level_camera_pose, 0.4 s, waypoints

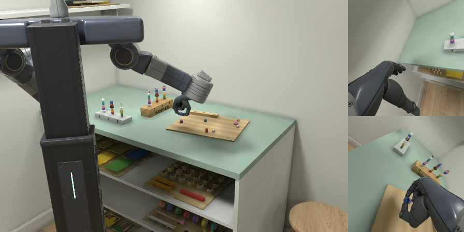R 23 613 1597, -2 100 2, -77 -3 64, 6, tips 17 32 106, 18 60 108, 7 44 68, -10 42 60, -22 40 54. L -641 465 1595, 0 100 0, 17 0 -99, 96, tips 15 12 123, 21 -106 124, 4 -106 125, -13 -107 122, -28 -104 102. Base. Camera 683, -1 36 93, 100 2 0
R506653649498600502423497564006t500500500i500500500m500500500r500500500l500500500 L340616649500600500517500401096t500500500i500500500m500500500r500500500l500500500 B500500500

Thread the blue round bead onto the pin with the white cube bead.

R483648658498600503439496579003t500501499i500496498
